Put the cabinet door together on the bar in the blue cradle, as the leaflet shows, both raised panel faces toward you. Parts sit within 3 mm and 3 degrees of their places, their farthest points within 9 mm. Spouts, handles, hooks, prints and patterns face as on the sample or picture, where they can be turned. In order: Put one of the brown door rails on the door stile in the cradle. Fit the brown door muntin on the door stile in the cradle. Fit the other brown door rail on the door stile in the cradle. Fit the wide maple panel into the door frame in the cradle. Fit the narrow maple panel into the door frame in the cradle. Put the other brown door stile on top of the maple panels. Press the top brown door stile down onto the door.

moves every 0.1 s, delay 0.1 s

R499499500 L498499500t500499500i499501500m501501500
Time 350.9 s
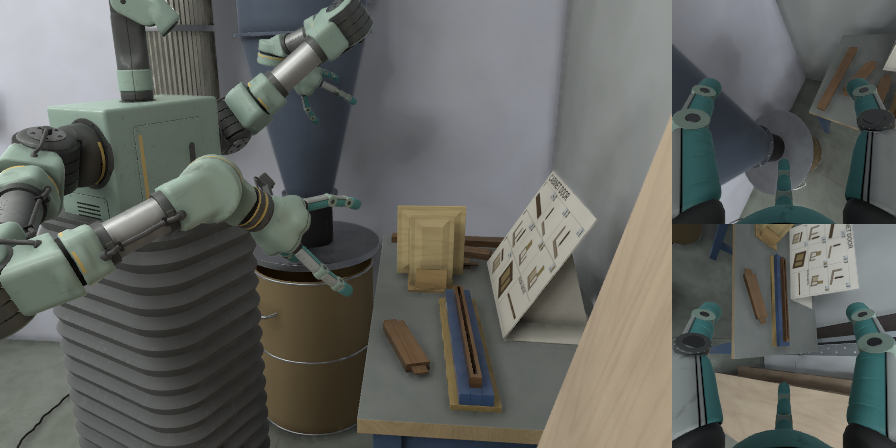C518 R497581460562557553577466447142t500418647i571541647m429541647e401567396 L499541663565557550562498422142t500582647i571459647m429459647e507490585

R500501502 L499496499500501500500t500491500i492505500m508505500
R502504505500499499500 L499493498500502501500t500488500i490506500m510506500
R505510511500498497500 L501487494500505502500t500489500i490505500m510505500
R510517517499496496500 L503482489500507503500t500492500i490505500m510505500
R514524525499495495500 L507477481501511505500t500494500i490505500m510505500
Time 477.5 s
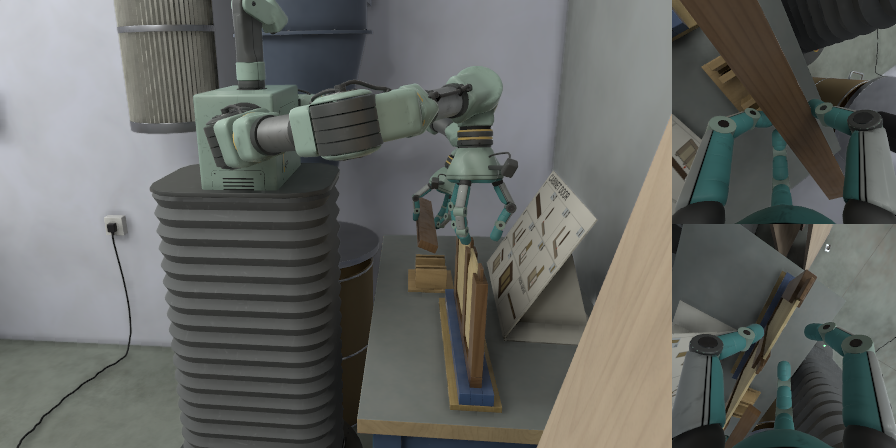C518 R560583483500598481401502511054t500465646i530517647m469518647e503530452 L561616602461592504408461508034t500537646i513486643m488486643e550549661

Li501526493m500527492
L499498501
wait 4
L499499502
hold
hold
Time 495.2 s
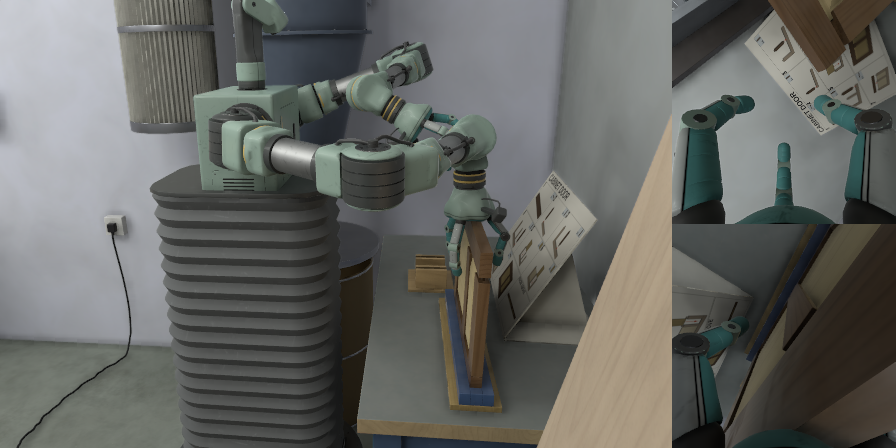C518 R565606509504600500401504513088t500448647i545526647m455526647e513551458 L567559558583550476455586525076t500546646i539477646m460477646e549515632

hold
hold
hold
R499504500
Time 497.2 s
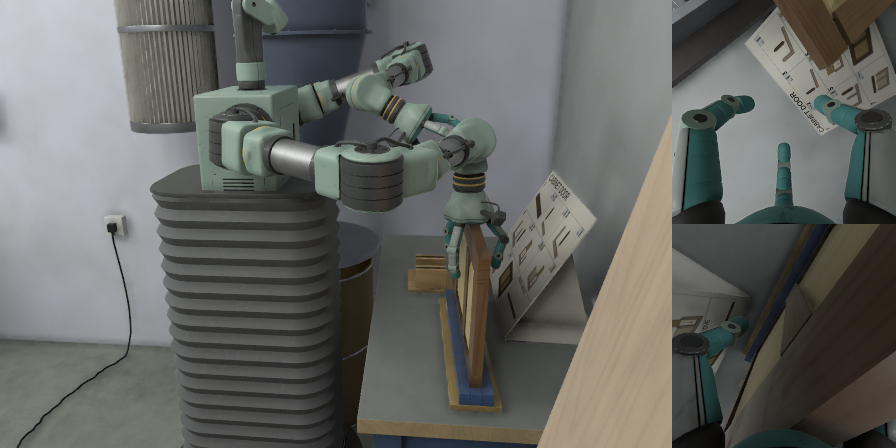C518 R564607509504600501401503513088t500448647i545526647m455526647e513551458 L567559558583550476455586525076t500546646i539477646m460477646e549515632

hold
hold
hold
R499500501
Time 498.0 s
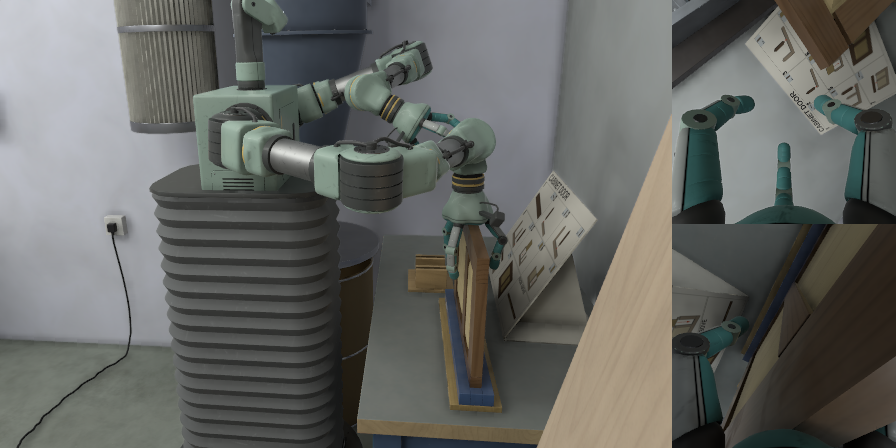C518 R563608509502600500401502512088t500448647i545526647m455526647e513551458 L566559558583550476455586525076t500546646i539477646m460477646e549515632

R495514498499500502500
R496517497500501503500
R496520496
R497523496
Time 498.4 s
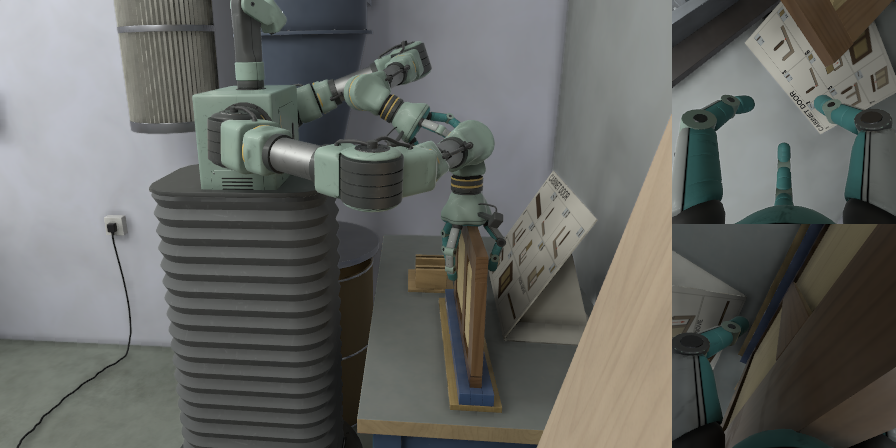C518 R563609509502600499401502512088t500448647i545526647m455526647e513552459 L566559559583550476455586525076t500546646i539477646m460477646e549515632

R496525496
R496526496
hold
hold
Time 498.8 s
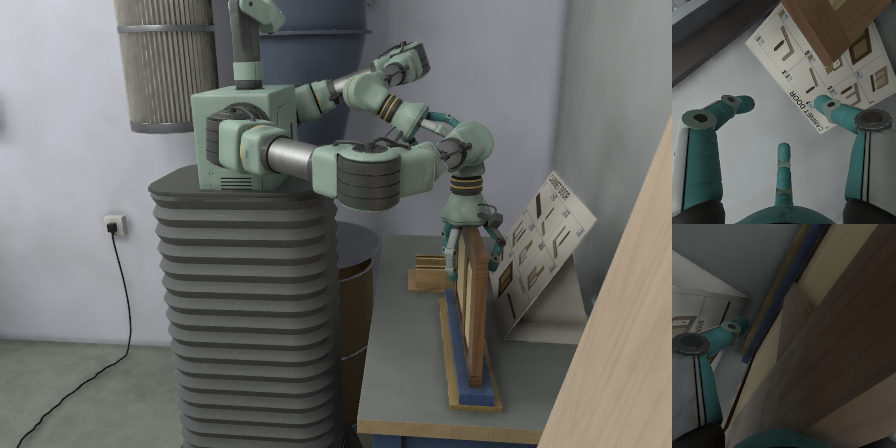C518 R563609509503600499401503513088t500448647i545526647m455526647e513552459 L566559559583550476455586525076t500546646i539477646m460477646e550516632

R495525497
hold
hold
R495525497
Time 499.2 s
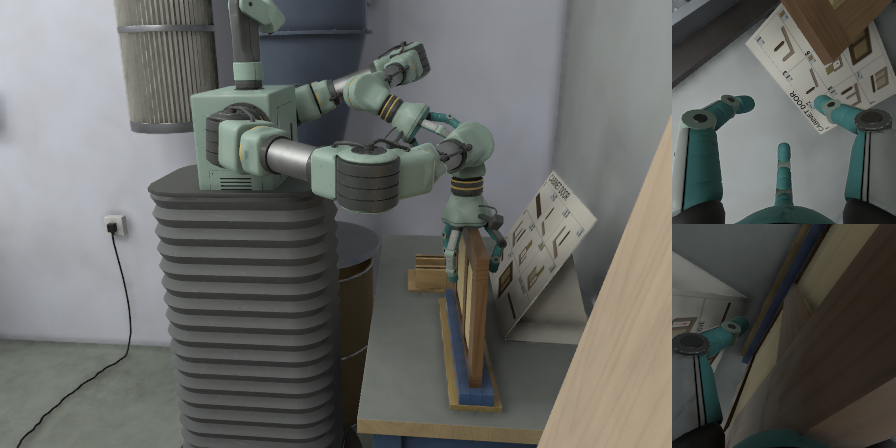C518 R563609509503600500401503513088t500448647i545526647m455526647e513553458 L566559558583550476455586525076t500546646i539477646m460477646e550516632

R495525496
R495525494
R495525493
R495524495
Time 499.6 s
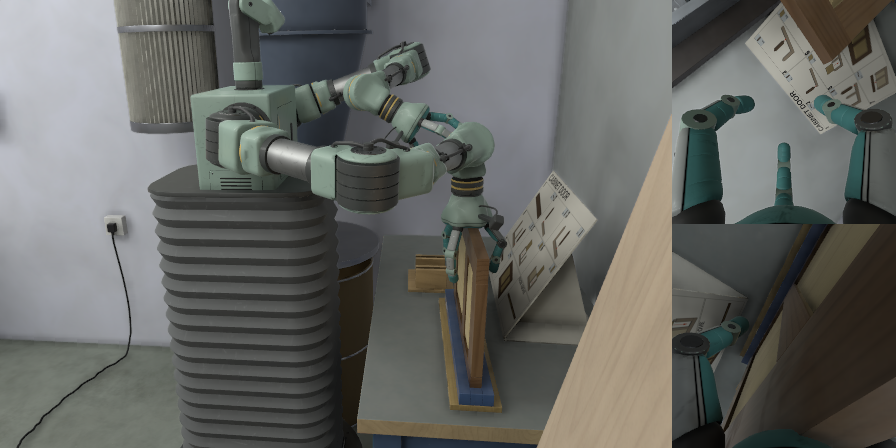C518 R563609508503600500401503512088t500448647i545526647m455526647e512552458 L566559559583550476455586525076t500546646i539477646m460477646e550516632

R495524496
R496523498
R496523500
hold
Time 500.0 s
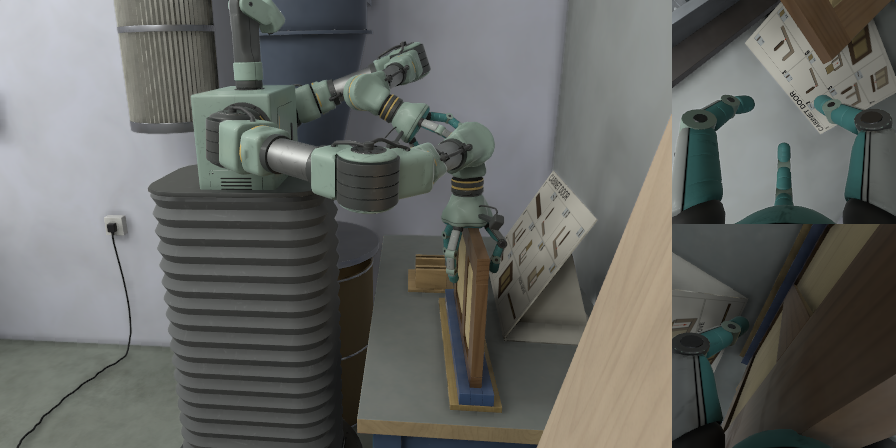C518 R563609508503600500401503513088t500448647i545526647m455526647e512552458 L566559559583550476455586525076t500546646i539477646m460477646e550516632

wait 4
R495520499
R495517499
R495511499
R496504500
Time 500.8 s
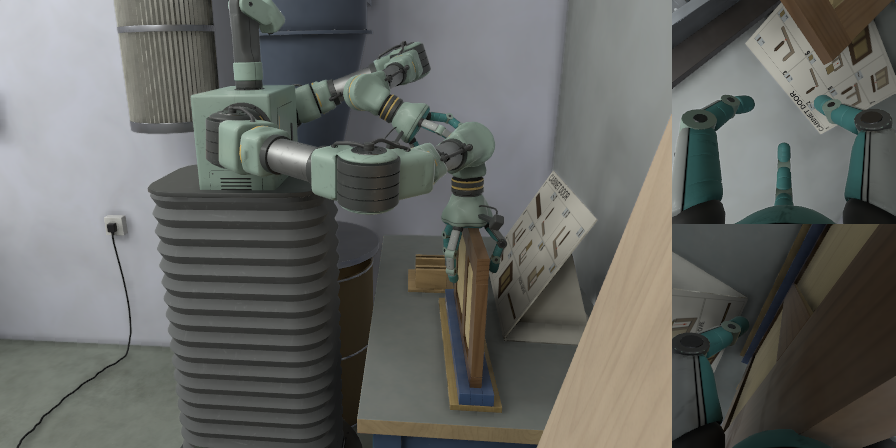C518 R563609508502600500401502513088t500448647i545526647m455526647e513552458 L566559558583550476455586525076t500546646i539477646m460477646e550516632

R496493500
R497482501
R497467501500500501500
R497454502
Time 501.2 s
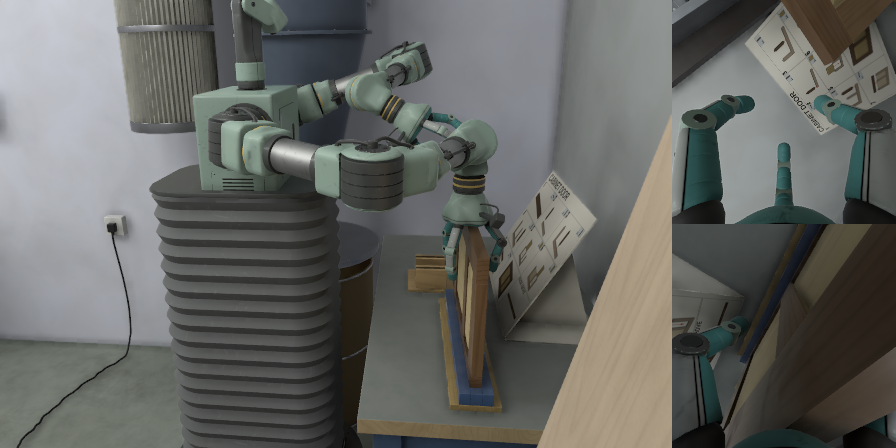C518 R563607508500600500401500513088t500448647i545526647m455526647e513550458 L567559558583550476455586525076t500546646i539477646m460477646e549515632

R497446502
R498444502
R495449502500500497500 L498498503
R491457502499500493500 L497496505
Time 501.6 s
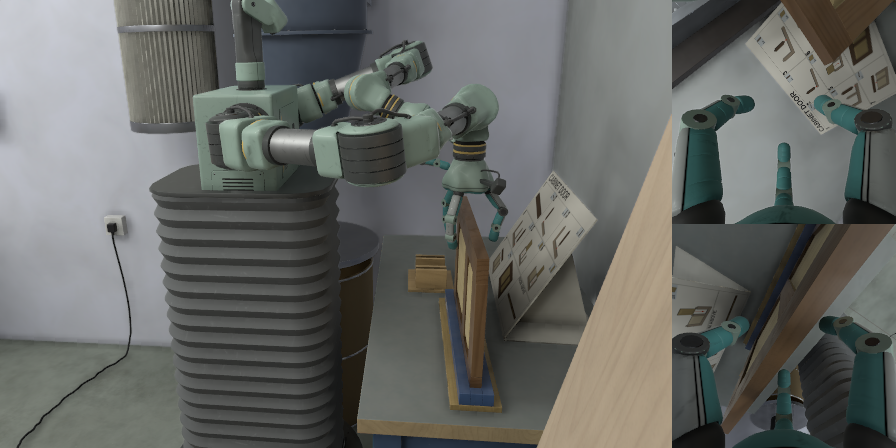C518 R562590508500600500401500513088t500448647i545526647m455526647e513540459 L566559558583550476455586525076t500546646i539477646m460477646e549515632

R483470502499500488500 L494492509
R476480502498500483500 L491487513
R471489503498500480500 L488483517
R469492504498500479500 L486482519
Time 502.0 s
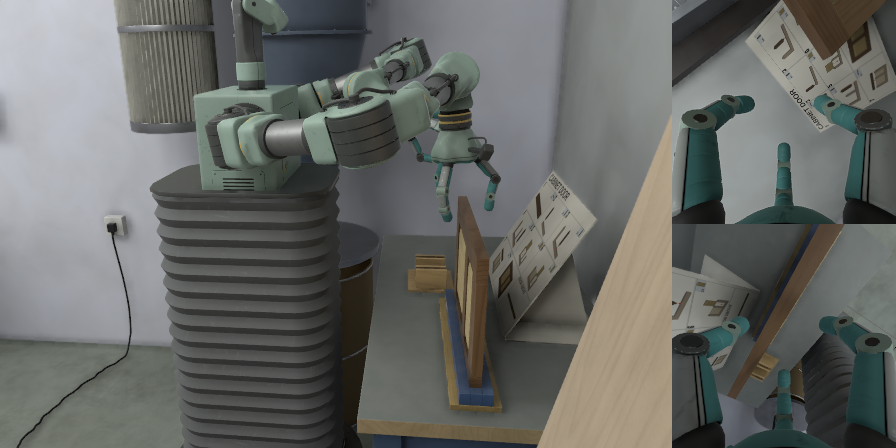C518 R557577509516599498402516513088t500448647i545526647m455526647e506534454 L565556561583550476455586525076t500546646i539477646m460477646e547510636

R471494504499500479500 L487482519
R473495504499500481500 L490485517
R479496503499500485500 L493489513
R485497503499500490500 L495492509
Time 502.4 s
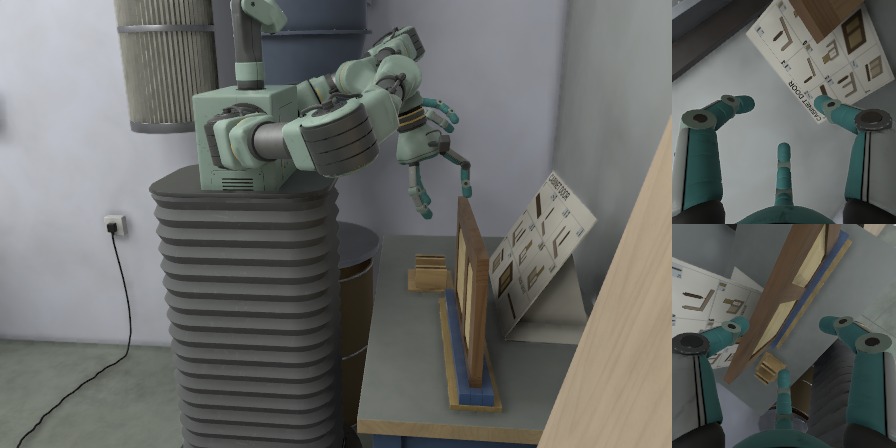C518 R548575510538592495408538512088t500448647i545526647m455526647e501535449 L561551567583550476455586525076t500546646i539477646m460477646e545505640

R492497502499500495500
hold
R499499501
hold
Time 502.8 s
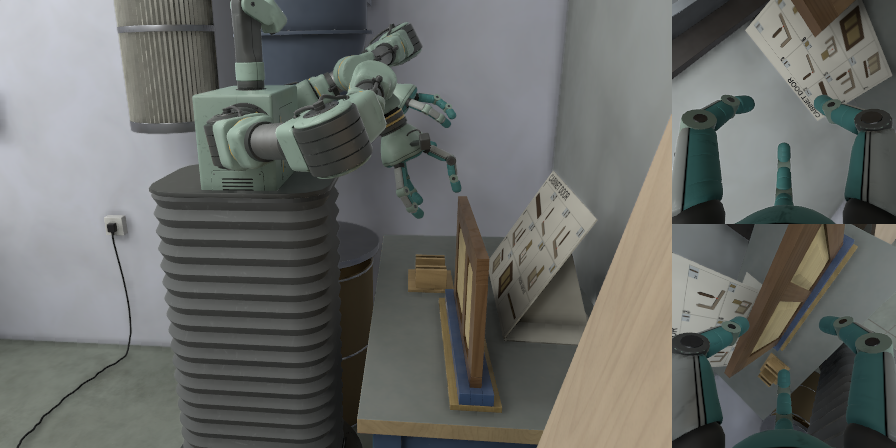C518 R545575511546588494412547511088t500448647i545526647m455526647e499535448 L560549569583550476455586525076t500546646i539477646m460477646e544504642

R499499501
hold
hold
hold
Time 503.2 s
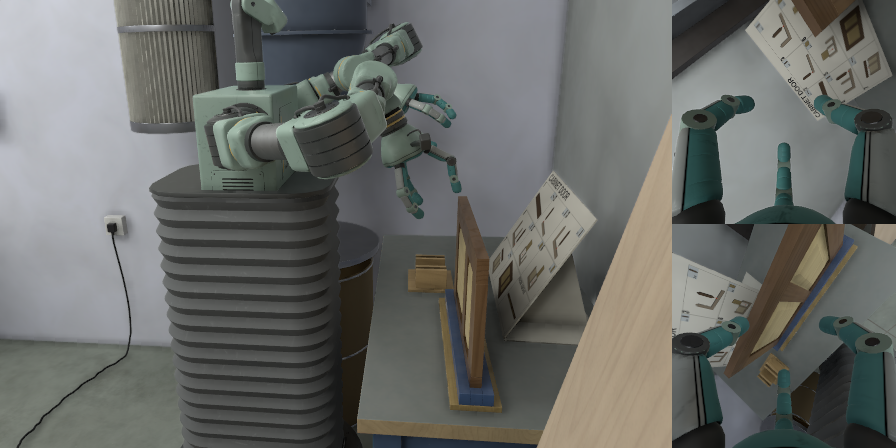C518 R545575511546589494412546511088t500448647i545526647m455526647e499535448 L560549569583550476455586525076t500546646i539477646m460477646e544504642

hold
hold
hold
hold
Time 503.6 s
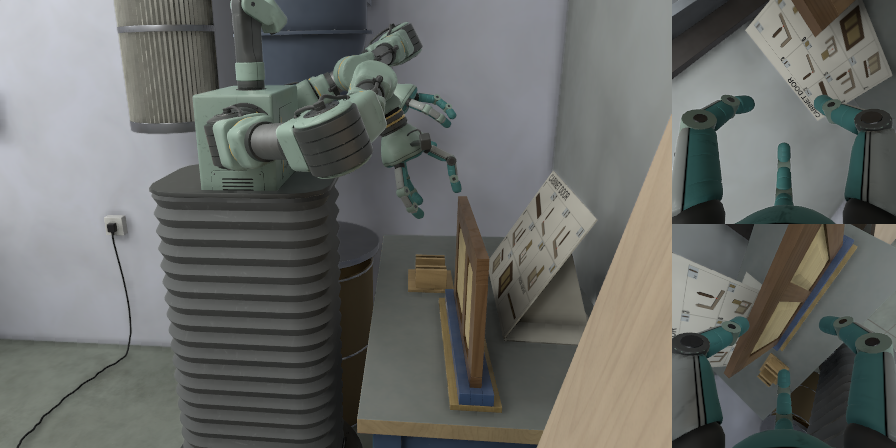C518 R545575511546589494412546511088t500448647i545526647m455526647e499535448 L560549569583550476455586525076t500546646i539477646m460477646e544504642

done
